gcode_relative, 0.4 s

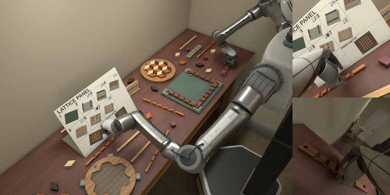R 414 -408 824, -5 -1 -100, -99 -10 5, 18, tips 15 26 134, 17 73 136, 7 47 80, -11 44 71. L 623 570 858, 5 0 -100, -100 -1 -5, 15, tips 15 -29 134, 16 -72 136, 7 -47 81, -11 -44 72. Base. Camera -44 1077 1966, 45 -54 -71, -78 -62 -2

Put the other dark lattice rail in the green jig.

T1 G91 G1 X-0.2 Y0.0 Z-5.3 A0.0 B0.0 C0.0 S10.5
T1 M100 (thumb) 0.4 2.7 1.0
T1 M100 (index) 0.1 -4.0 0.2
T2 G91 G1 X0.0 Y0.0 Z0.0 A0.0 B0.0 C0.0 S14.9
